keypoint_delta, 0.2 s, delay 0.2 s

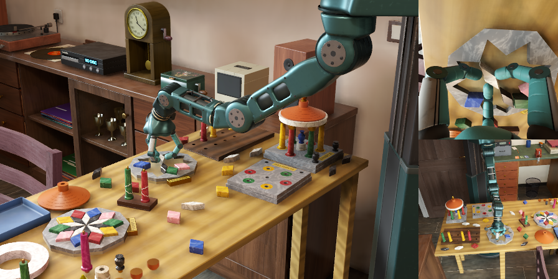R -155 758 1743, 0 100 0, 61 0 -79, 25, tips 0 -21 135, 19 11 136, -17 10 137. Base. Camera 1615, 0 37 93, 100 0 0

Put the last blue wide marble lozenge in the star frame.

R500500500496500505504500495t500497501i503501500m496502500 B500500500
